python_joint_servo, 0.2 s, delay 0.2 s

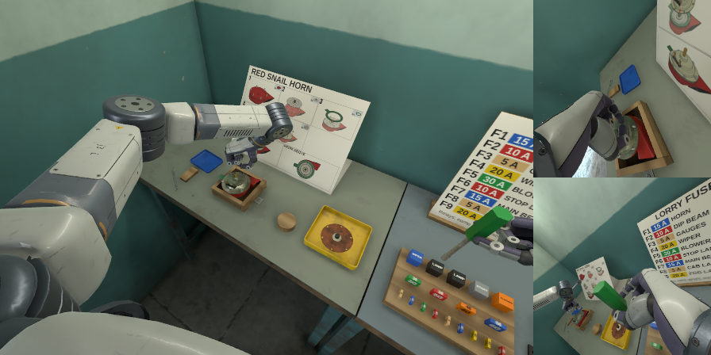R joints 57 87 -81 121 10 11 141, 475 -221 261, 8 95 -31, 100 -8 0, 12, tips 15 27 124, 15 63 124, 7 45 63, -10 43 56, -22 42 51. L joints 78 33 -100 68 62 -102 122, 592 330 77, -21 1 -98, -4 -100 0, 0, tips 17 -36 107, 19 -54 108, 7 -44 67, -10 -41 60, -22 -41 55. Torso joints 776. Base. Head 24 48. Camera 123 31 645, 61 27 -74, 41 -91 0
right.servo_j([0.998, 1.523, -1.416, 2.119, 0.182, 0.195, 2.466])
right.gripper.move(0.012)
right.move_thumb(0.015, 0.027, 0.124)
right.move_index(0.015, 0.063, 0.124)
right.move_middle(0.007, 0.045, 0.063)
right.move_ring(-0.010, 0.043, 0.056)
right.move_little(-0.022, 0.042, 0.051)
left.servo_j([1.367, 0.571, -1.738, 1.192, 1.091, -1.785, 2.130])
left.gripper.move(0.000)
left.move_thumb(0.017, -0.036, 0.107)
left.move_index(0.019, -0.054, 0.108)
left.move_middle(0.007, -0.044, 0.067)
left.move_ring(-0.010, -0.041, 0.060)
left.move_little(-0.022, -0.041, 0.055)
torso.move(0.776)
base.move(0.000, 0.000, 0.000)
head.move(0.420, 0.838)

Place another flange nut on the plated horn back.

right.servo_j([0.998, 1.523, -1.415, 2.118, 0.183, 0.196, 2.465])
right.gripper.move(0.000)
right.move_thumb(0.016, 0.040, 0.121)
right.move_index(0.017, 0.052, 0.121)
right.move_little(-0.022, 0.042, 0.050)
left.servo_j([1.354, 0.554, -1.732, 1.158, 1.093, -1.785, 2.145])
left.move_thumb(0.018, -0.039, 0.106)
left.move_index(0.020, -0.051, 0.106)
left.move_middle(0.007, -0.044, 0.068)
left.move_ring(-0.010, -0.042, 0.060)
left.move_little(-0.021, -0.040, 0.055)
head.move(0.418, 0.837)
